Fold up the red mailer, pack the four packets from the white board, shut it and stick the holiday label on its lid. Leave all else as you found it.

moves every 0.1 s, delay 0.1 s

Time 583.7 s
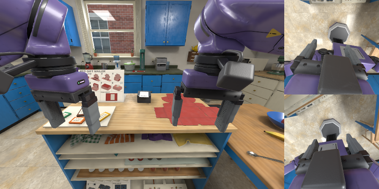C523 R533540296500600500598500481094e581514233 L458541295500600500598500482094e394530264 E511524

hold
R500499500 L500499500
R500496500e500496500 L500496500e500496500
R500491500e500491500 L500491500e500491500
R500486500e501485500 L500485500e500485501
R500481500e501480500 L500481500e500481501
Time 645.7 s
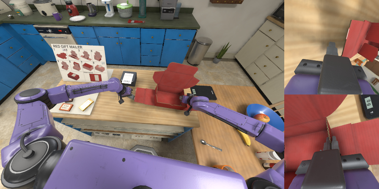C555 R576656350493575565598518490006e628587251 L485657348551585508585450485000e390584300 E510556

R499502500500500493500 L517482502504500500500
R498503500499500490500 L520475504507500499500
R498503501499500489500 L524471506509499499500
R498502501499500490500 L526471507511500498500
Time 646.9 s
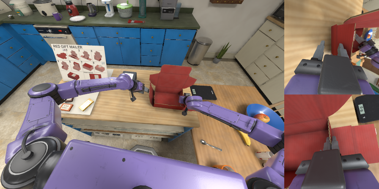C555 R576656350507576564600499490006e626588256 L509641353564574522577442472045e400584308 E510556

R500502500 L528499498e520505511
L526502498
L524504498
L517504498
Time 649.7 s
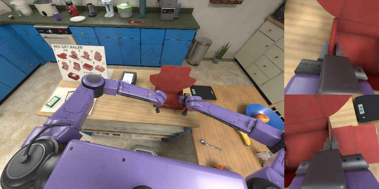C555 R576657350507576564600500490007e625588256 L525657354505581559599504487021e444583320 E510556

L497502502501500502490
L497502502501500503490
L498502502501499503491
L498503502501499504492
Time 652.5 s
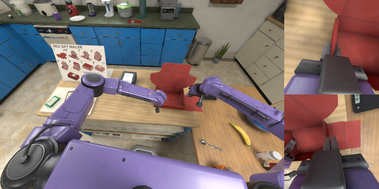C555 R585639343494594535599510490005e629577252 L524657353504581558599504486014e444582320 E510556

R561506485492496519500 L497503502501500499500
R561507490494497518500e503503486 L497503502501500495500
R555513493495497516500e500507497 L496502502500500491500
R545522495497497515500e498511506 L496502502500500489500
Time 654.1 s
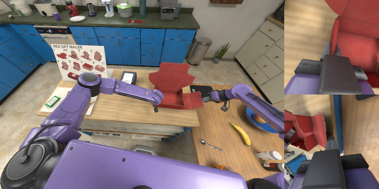C555 R605649339453585524587549499000e630580245 L523657354508581557599499488013e441582321 E510556

R479480514511499503500
R476486515509497506519
R477496513506497508500e498507504 L501503501501501503500
R476502509504496510514e497509507
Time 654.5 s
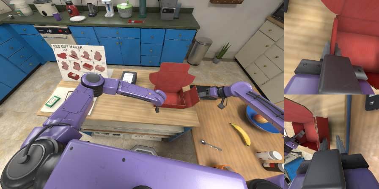C555 R597641344451580534586550506032e631579243 L524657354504581558599504488014e443582320 E510556

R475503506e497509507
R475501504
R473500504
R474501504
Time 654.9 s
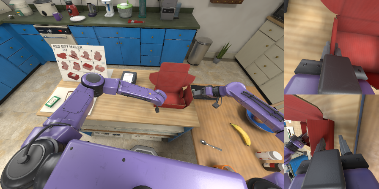C555 R587641346443574535581558511046e630582246 L524657354503581558599505487014e444582320 E510556

R474503504
R476504504
R483504502
hold
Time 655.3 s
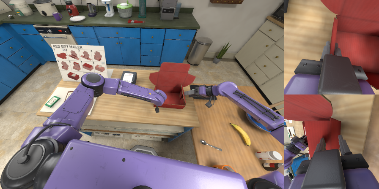C555 R579641347443574535581557511045e629582248 L524657354503581558599505487014e444582320 E510556

R496500501
hold
hold
R492504500500499497500
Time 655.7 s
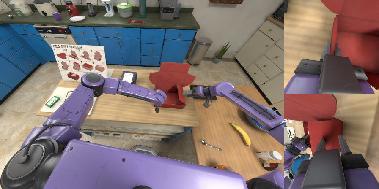C555 R577642347443574535581557511045e629582249 L524657354503581558599505487014e444582320 E510556

R487508500499499493500
R485510500498501488500
R489510501498504484500
R494508502500507481500e497495510
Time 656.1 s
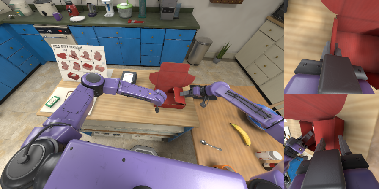C555 R574644347450580534586550510046e628582251 L524657354503581558599505487014e444582320 E510556

R498508502502508479495e497497509
R501511502506510477500e497501507
R503517502509511475500e496502509
R503525503511511475500e494509511
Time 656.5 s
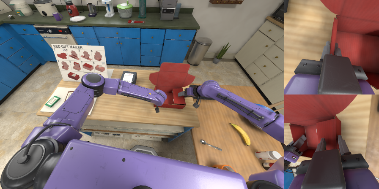C555 R573645348475587542596527502042e628580255 L524657354503581558599505488014e444582321 E510556

R504533504512511477492e492514513
R505541504510509482500
R506538506509506489500
R506522503506503494500
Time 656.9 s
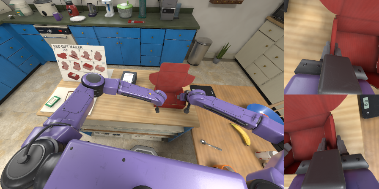C555 R573654348502583556600503492034e626584257 L524657353503581558599505487014e444582320 E510556

R506514500503501495493
R508505499500501494500
R508503499499500493490 L500503501
R508501500500500495490 L500505501
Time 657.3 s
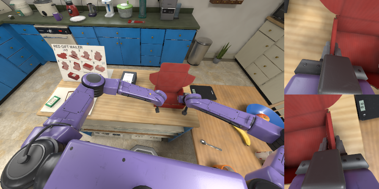C555 R575657349508581558599497491024e625586259 L524657354503581558599505487014e444582320 E510556

R506501500501500496490 L500506501
R504501501501501497490 L500508501
R502503501500501497491 L499511501
R502505502500501497491 L499512501
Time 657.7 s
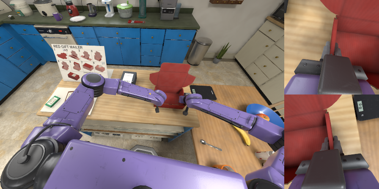C555 R577657349509581558599495491016e625586258 L524657354504581558599505487014e444582321 E510556

R501508502501501497493 L499514501
R500511502501501497493
R501513502501501497496
hold
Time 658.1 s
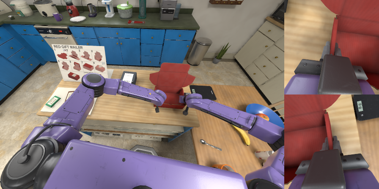C555 R577657350509581558599496491014e625586259 L524658355504581558599505487014e444583321 E510556

hold
hold
hold
hold
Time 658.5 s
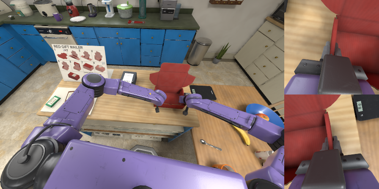C555 R577657350509581558599495491014e625586259 L524658355504581558599505487014e444583321 E510556

hold
hold
hold
R500512502
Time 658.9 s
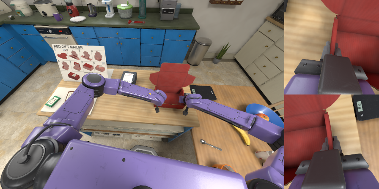C555 R577657349510581558599495491014e625586259 L524658355504581558599505487014e444583321 E510556

hold
hold
R496507502 L495508502502501502500
R490503502500502498500 L489503504502502502500
R478502502500503498500 L478502507502503502500
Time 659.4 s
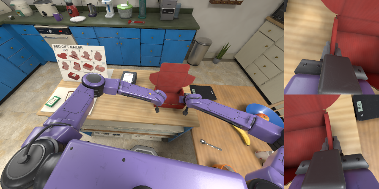C555 R576657349509581558599495491014e624586259 L523658354503581558599505487014e444583321 E510556

R467501503500505497500 L467501510502505502500e470495501
R458500502500505497500 L459501512502506501500e461494499
R455501502500505498500 L457501512502506501500e457496496
R455501501500505498500e473513531 L457501512502506502500e458494493
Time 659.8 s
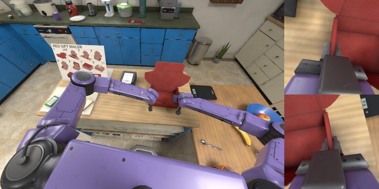C555 R565657349513581557599494485015e621588264 L513657356507581558598505482014e434580320 E510556

R456501501500506498500e470514530 L457502512501505502500e459494492
R455501501500506498500e468515530 L457502512501506502500e461494489
R457502501500505498500 L458503512501505502500e464495489
R469505501500503498500 L470506508
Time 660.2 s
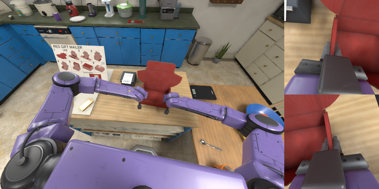C555 R549657349517581556597494478015e611592275 L497657361511581558597505474014e418578318 E510556

R484509501 L484510504
R496512500 L496512502
R500513500 L500514502
R500513500
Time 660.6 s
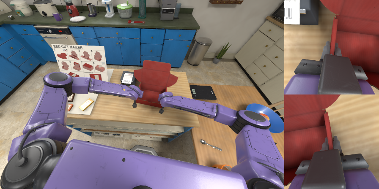C555 R544657350518581556597494477015e605594280 L492658363512581557596505472014e411577316 E510556

R500513500501501498521 L499513501502500501521
hold
hold
hold
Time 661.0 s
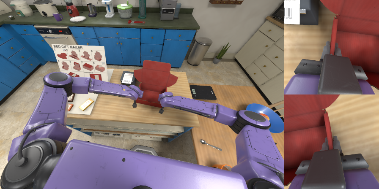C555 R544657350518581556597495476014e605594281 L492658363512581557596505473014e411577317 E510556

R500513500500500497500
hold
hold
L499512502
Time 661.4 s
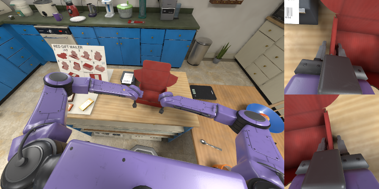C555 R544658350518582555597494477036e605594281 L492658363512582556596505472035e412577317 E510556

R500508501 L500510502
R498499501504501502500 L502500501502497497500
R497487500504501505500 L503487500501496494500
R496469496499501506500 L503469496496496495500
R497452491492501505500e507479501 L500451491491497500500e491474498
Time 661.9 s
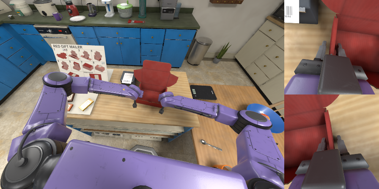C555 R543657349515582555597498477036e606593279 L493657361513582555596502474035e411576315 E510556

R495443484487501504500e505473504 L497443483487499503500
R498445480484498503500e505472503 L491445479484500504500
R511452484483486499500e515474493 L471456480481500505500
R528461490482472497504e523479482 L449467482479500506500
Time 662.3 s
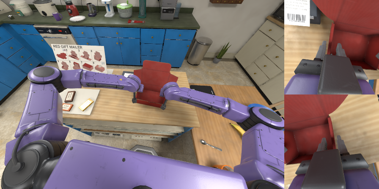C555 R542637343510590542597500478036e610583279 L491637356511590542597500476035e405564313 E510556

R540466494482462495500e525482477 L432477485479499505500
R545466495482459495500e521483479 L427482486481498504500
R545466494482458495500e515484484 L425489489485497503500
R546466494482458495500e510486489 L423496492488495503508
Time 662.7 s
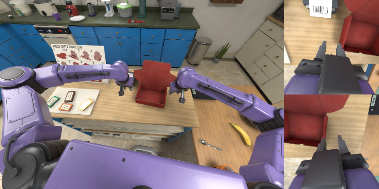C555 R553626341501596527599494516040e616578273 L472629351506597522597499477035e393562304 E510556

R546466494482458495500e505485495 L422503496492494502500
R544468494483460495500e503486497 L422506498494493501506
R531477496488472496500 L422508498496493500500
R516488498 L422508498496493500506
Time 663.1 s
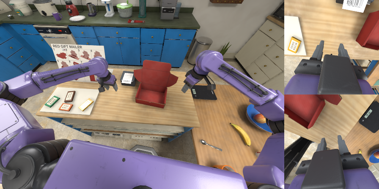C555 R570613338499600504574498567040e619572270 L442629349503599511599499484049e377566285 E510556

R505497499498496499500 L422509498497493501500
L422508498497493501506
L422508498497492501500
L422508498497493501507
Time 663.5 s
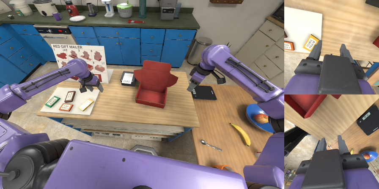C555 R573611338500600500569500572040e619572270 L418632349502600508600499492061e371569274 E510556

L422508498497493501500
L422508498497493501506
L422508498497492500500
L422508499497492500512
